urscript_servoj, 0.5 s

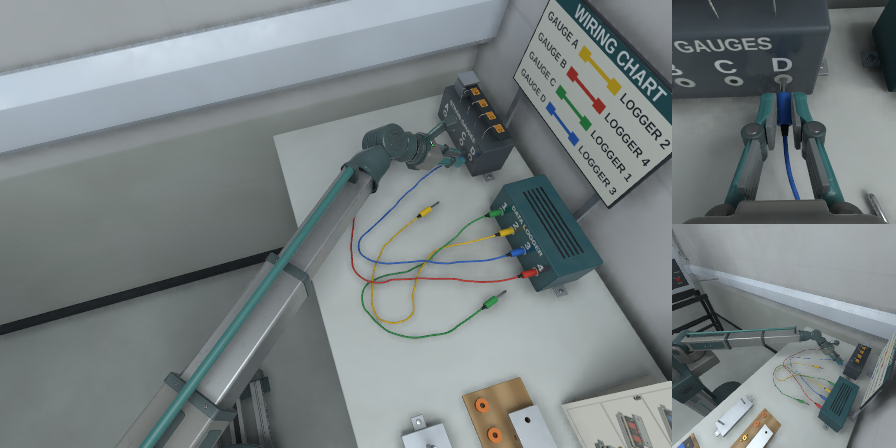R joints 49 89 207 209 134 51 59, 628 -847 54, -1 -84 -55, -100 1 0, 13. Torso joints 600. Base. Camera 159 -438 804, 45 -10 -89, -28 -96 -4
servoj([0.8484, 1.5581, 0.207, 0.209, 2.3404, 0.8891, 1.0306])
rq_move(222)
set_torso([0.600])
set_base([0.000, 0.000, 0.0000])

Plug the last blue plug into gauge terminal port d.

servoj([0.8641, 1.5562, 0.214, 0.217, 2.3450, 0.8717, 1.0259])
rq_move(255)
set_base([0.000, 0.000, 0.0006])
